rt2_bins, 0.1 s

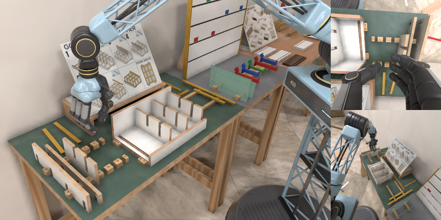R 888 -40 184, 0 1 -100, 79 62 0, 22, tips 0 -24 176, 30 21 179, 0 21 178, -30 21 178. Base. Camera 794 799 768, -15 -82 -55, -99 15 3

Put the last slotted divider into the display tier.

0 142 136 123 128 128 128 219 128 128 128 128 128 128 128 128 128 128 128 128 128 128 128
